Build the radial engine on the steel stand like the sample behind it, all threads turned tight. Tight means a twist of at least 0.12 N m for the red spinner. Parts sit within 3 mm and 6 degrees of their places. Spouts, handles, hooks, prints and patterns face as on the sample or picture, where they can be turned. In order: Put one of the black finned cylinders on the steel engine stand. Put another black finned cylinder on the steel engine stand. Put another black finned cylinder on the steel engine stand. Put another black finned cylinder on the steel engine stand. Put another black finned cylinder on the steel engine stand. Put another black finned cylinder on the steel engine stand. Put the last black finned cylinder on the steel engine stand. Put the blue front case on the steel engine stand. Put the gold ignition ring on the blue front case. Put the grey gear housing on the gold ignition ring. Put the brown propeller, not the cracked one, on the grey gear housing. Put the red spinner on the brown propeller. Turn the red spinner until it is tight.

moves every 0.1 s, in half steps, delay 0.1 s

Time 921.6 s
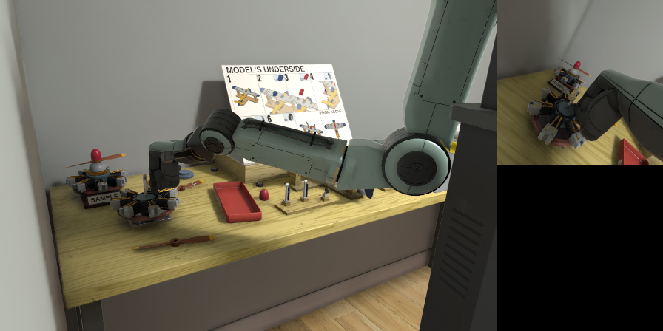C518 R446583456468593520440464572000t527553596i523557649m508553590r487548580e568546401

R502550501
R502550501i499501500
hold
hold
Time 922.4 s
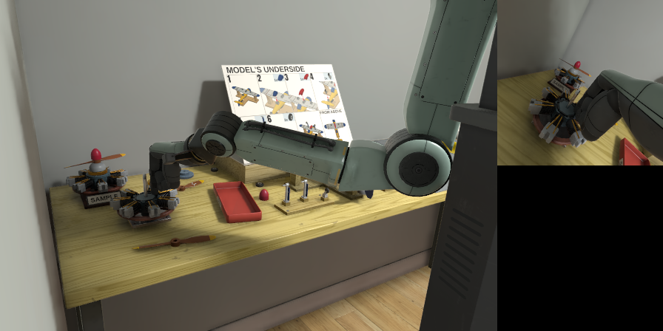C518 R447583455467592520441463571000t527553596i523558649m508553590r487548580e569546401

R514484494498510499500
R523488489496520498500i500499500
R530496486495528497500
R532498485495532497500
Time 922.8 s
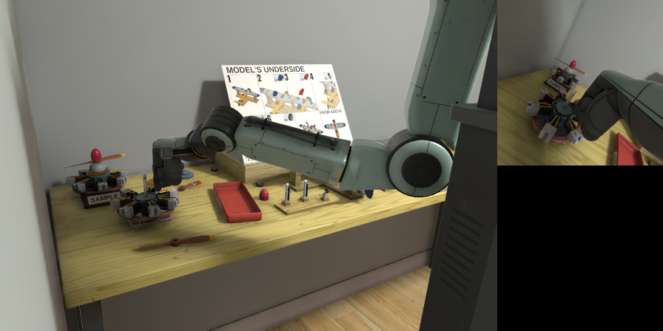C518 R450581454469593521447465577000t527553596i523558649m508553590r487548580e570546400

R531496482496534498500
R527496482496536498500
R518498482496536498500
R508500484496534498500
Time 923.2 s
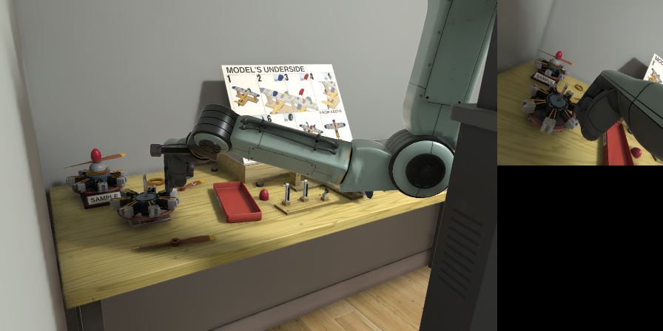C518 R457580451476594525468468589000t527553596i523558649m508553590r487548580e569546400

R496500485496536498500
R487500487498536499500
R475500487498536499500
R468500488498536499500
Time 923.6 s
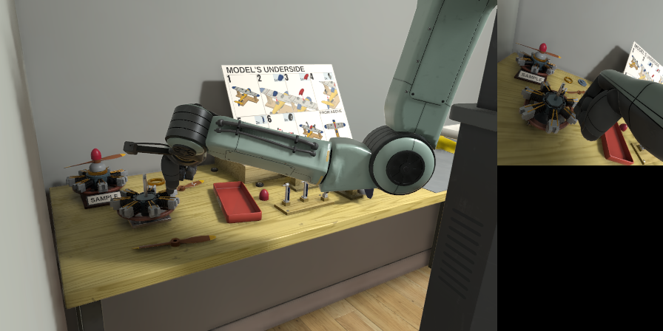C518 R457580448483594529493470595000t527553596i523558649m508553590r487548580e559545399

R462500492500534500500
R461502494500532500500
R464502496500530500500
R472502497502524501500
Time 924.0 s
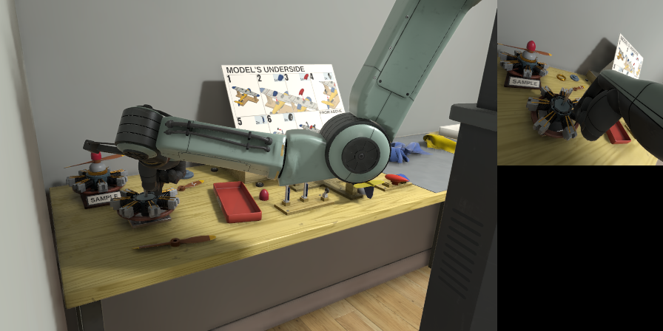C518 R450580446489594532516470594000t527553596i523558649m508553590r487548580e539539398

R483504498502514501500
R490506497500506500500
hold
R500502500
